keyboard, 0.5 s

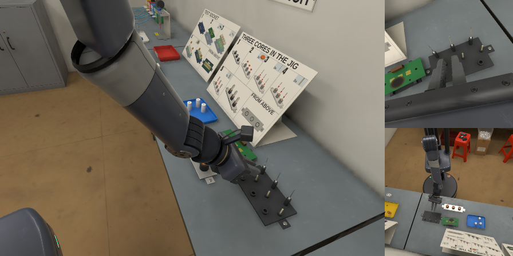R 165 410 336, 76 62 18, 23 -1 -97, 13. Base. Camera 516, 2 64 77, 100 -3 0

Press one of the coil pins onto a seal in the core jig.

> d45 f19 s48 i1 e2 l4
